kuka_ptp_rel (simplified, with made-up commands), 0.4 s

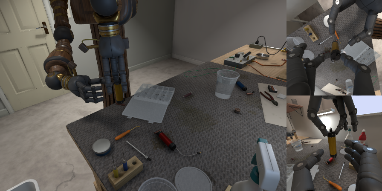R joints 36 -10 39 90 -60 -17, 715 88 249, 39 92 0, 92 -39 0, 56, tips 0 -38 145, 23 35 146, 0 36 146, -23 36 146. L joints 62 -9 39 -5 -102 13, 735 141 297, -1 2 -100, -99 -10 1, 22, tips 0 25 144, 23 -78 144, 0 -15 146, -23 -78 145. Torso joints 916. Camera 1251 217 543, -85 2 -53, 5 100 -4

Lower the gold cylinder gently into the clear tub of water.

R: PTP_REL {A1 -0.05, A2 0.02, A3 0.10, A4 0.00, A5 -0.02, A6 0.04}
R: GRIP(56.4)
L: PTP_REL {A1 -8.03, A2 6.65, A3 16.04, A4 2.79, A5 -7.70, A6 -5.72}
L: GRIP(7.3)
